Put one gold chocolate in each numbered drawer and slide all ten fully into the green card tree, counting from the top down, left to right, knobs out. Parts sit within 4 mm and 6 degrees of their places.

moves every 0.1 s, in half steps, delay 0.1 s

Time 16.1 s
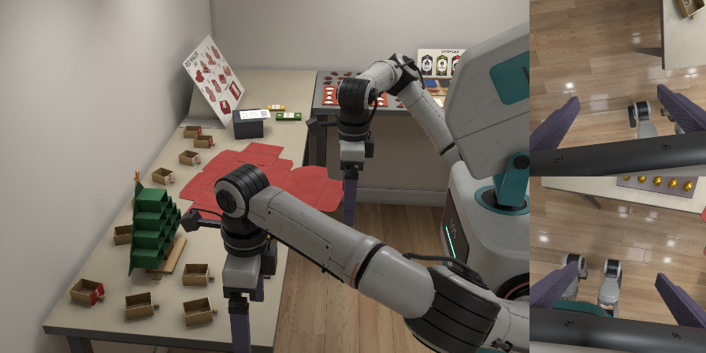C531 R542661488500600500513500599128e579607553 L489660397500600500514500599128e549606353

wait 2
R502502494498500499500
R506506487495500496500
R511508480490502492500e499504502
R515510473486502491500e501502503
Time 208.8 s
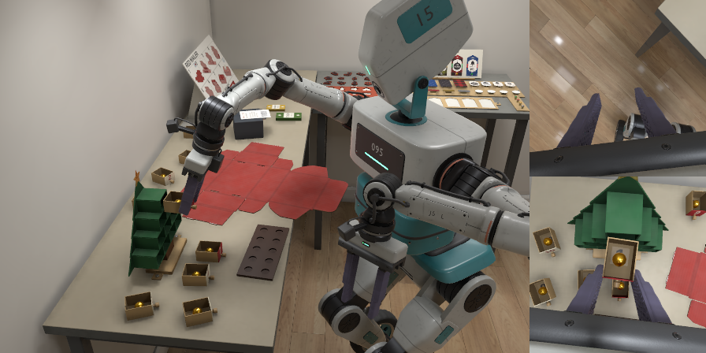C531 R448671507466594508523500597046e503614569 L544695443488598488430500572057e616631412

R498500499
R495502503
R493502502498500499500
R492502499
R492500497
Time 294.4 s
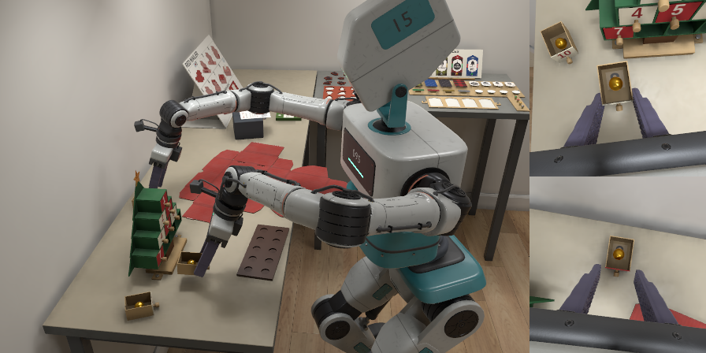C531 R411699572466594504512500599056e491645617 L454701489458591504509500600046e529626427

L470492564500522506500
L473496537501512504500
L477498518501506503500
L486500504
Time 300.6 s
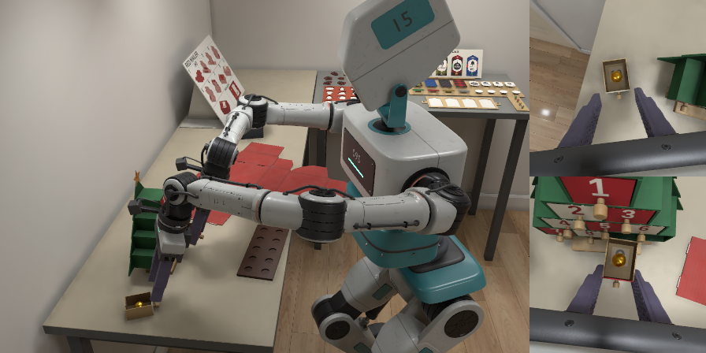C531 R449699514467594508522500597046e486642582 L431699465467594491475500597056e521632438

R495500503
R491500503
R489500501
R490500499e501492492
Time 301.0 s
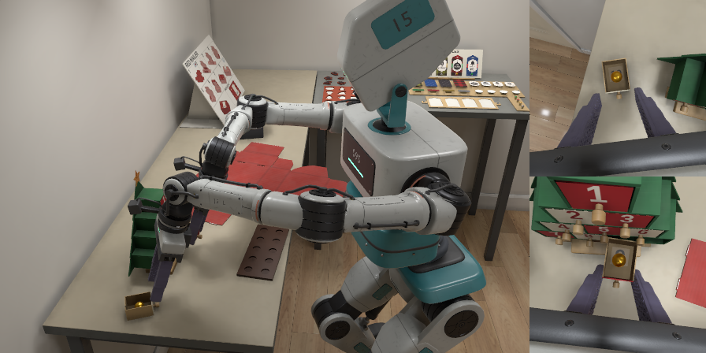C531 R447699514467594508523500597046e486642582 L431699465467594491475500597056e521632438

R491500497
R492500497
R494500498
hold
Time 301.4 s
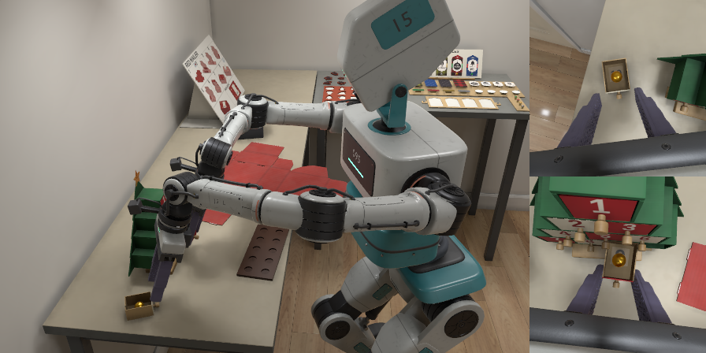C531 R445699514467594508523500597046e487641581 L431699465467594491475500597056e521632438

hold
R495500503499496502500 L494512498
R487500506499492502500 L491524497
R480500508500490500500 L486540497500502500500
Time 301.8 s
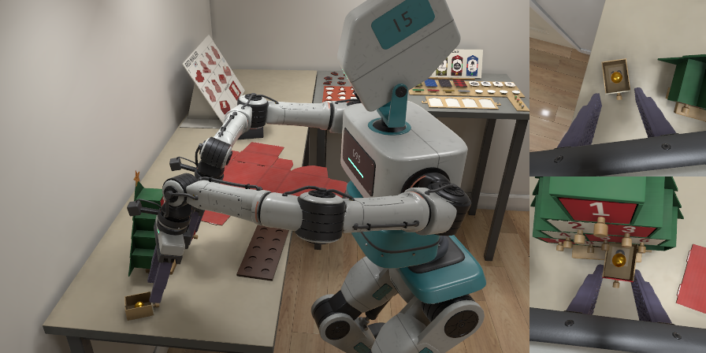C531 R444699514466594507521500598046e487641582 L430701464467594491475500597056e521633438

R478500508501490498500 L482548496500502500497
R479500506502492501500 L485542495e492520510
R480500504 L490528499e495510509
R485498501 L494514500
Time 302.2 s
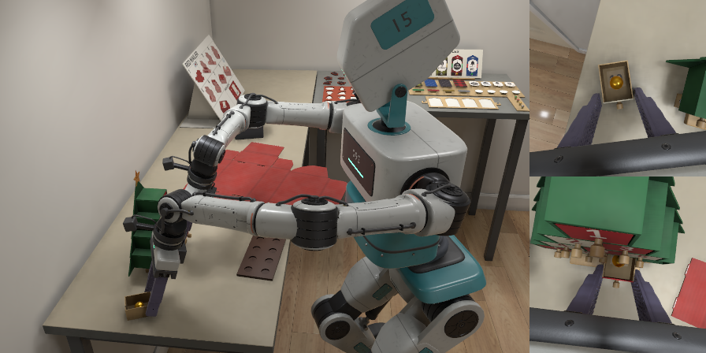C531 R440699516466594505515500599046e486641583 L427709464467594491475500597054e519638440

R492500499 L496508499500500500497
hold
L500500500500500500497
R498500499500498500510
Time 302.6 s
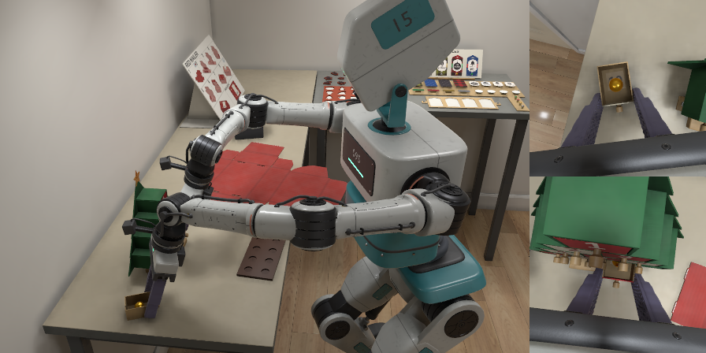C531 R438699516465594506515500599046e486641583 L427711464467594491476500597047e518639441

L502500501500500500497
hold
hold
R504500499
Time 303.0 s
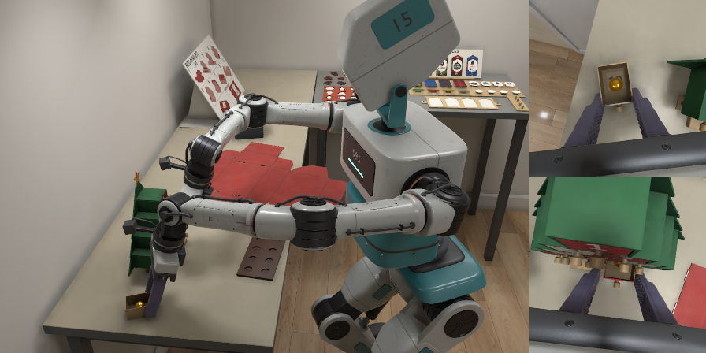C531 R438699516465594505514500599056e486641583 L427711464467594491476500597046e518639441

R524500498 L501498498
R541500497
R545500505 L500496500
R539502515
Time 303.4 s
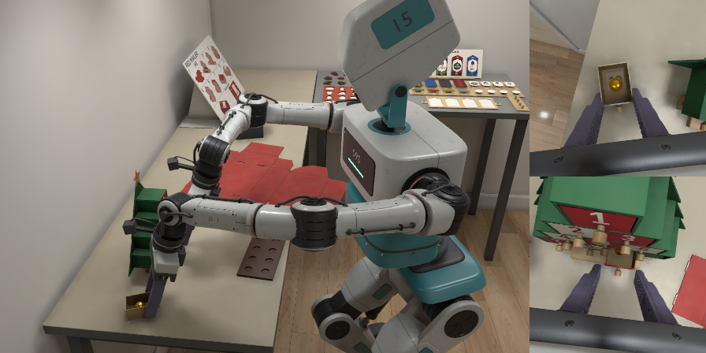C531 R444699515465594505514500599056e486641584 L427711464467594491476500597046e518639441

R526506528 L499496502
R516506533
R505504529 L500498500
R496502518 L500498500
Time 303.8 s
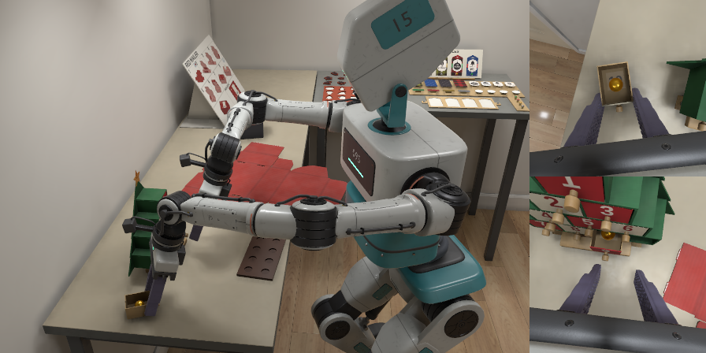C531 R449699521465594505514500599056e486642591 L427710464467594491475500597046e518638441

R493502508 L500496500
R493500502
R492500499 L500498500
R492500499e501494498 L500498500
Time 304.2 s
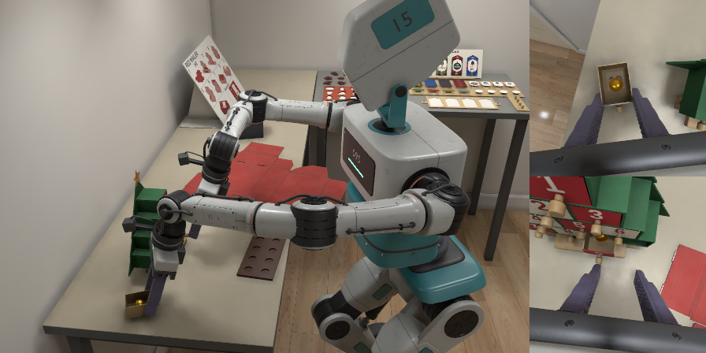C531 R448700523465594505514500599056e486642593 L427709464467594491475500597046e518638441

R491500501e501494498
R489500502e501494498 L500496500
R486500504
R484498503 L500496500
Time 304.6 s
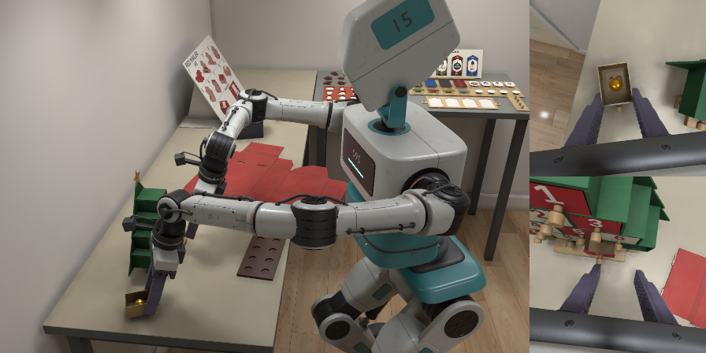C531 R445700523465594505514499599056e486641592 L427709464467594491475500597046e518638441

R485500501
R485500501 L502496501
R487500502 L508496503
R491500501 L511492506499502502500
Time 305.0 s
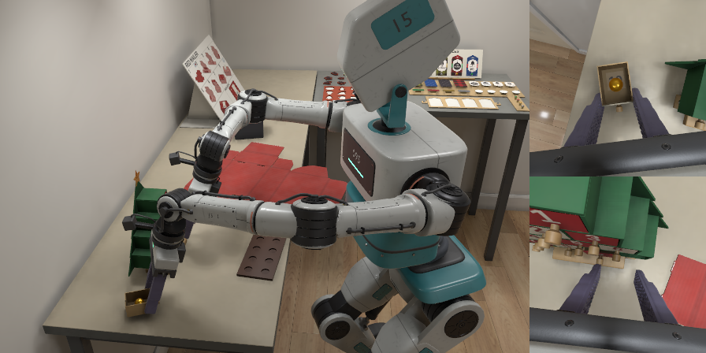C531 R442700524466594505514500599056e486641592 L427708464467594491476500597046e518638441

R494500500 L516490508499504502500
L525486513501506503500
R508496501 L547482522501510503500
R518494504 L569478534499514502500e534464456
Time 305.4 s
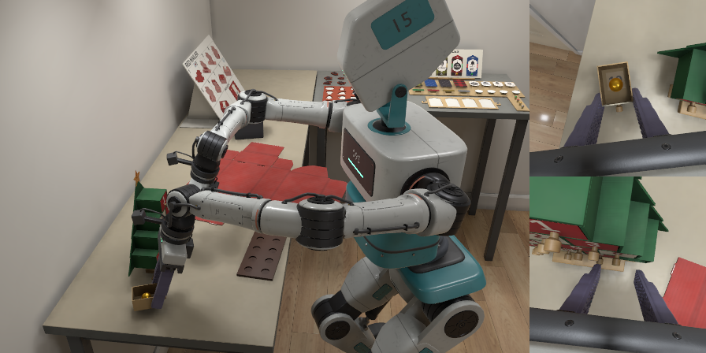C531 R441700524465594505514500599056e486642592 L432706466465593493479500598046e521635437

R526494522 L582478545499516502500e537460460
R530500544 L586482552501518504500e535466465
R529504569 L579488565501518504500
R526506587 L569494576499518502500
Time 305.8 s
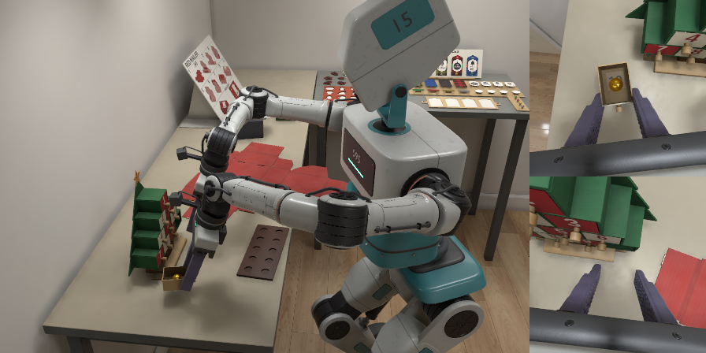C531 R447699530465594505514500599056e487641598 L450701477461592497492499600046e529627428

R512506597 L547500592499520502500
R495506597 L526504599501520503500
R474502595e532504574 L509504604501518503500e468494557
R459498592e529500563 L498498607501518504500e466492569
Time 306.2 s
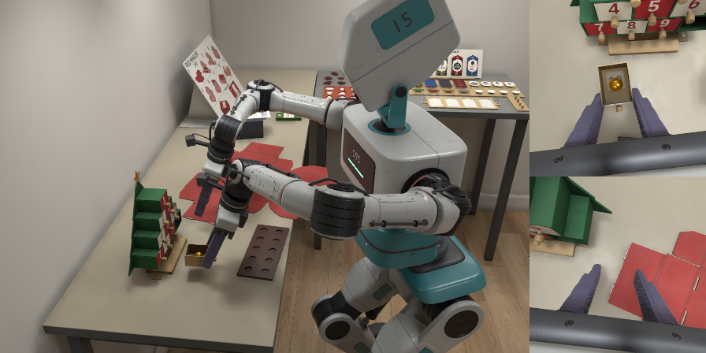C531 R448700551465594505514500599056e492644617 L458701497459591503506499600046e527625431

R452494587e529502552 L488494606501518504500e467498571
R450494586e527504545 L481492599501518504500
R453494583e526502541 L478494583501514504500
R460494580 L478494564501510503500
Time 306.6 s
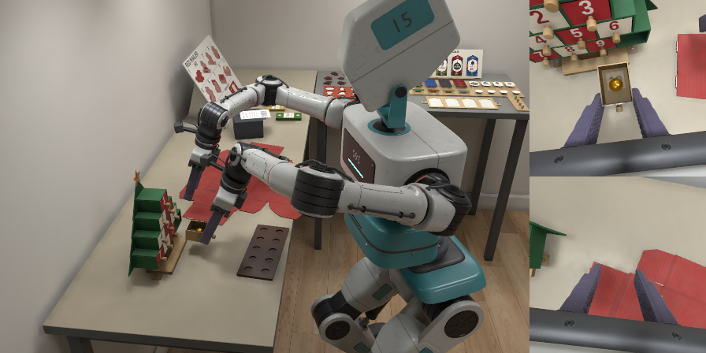C531 R437699570466594505514500599056e498644630 L455700519457590508519500598046e520624447

R471494560 L478496539501506503500
R483498539 L479498518
R492498516
R499500504
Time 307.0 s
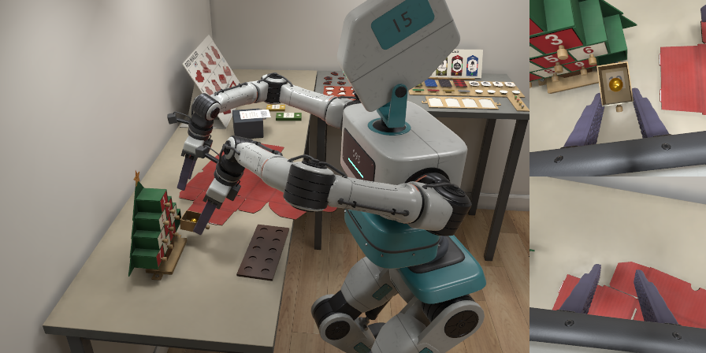C531 R432698582466594505514500599056e503645636 L451700526456589510522500597046e517626455

hold
hold
R500500500 L493498502500502500500
L486498504
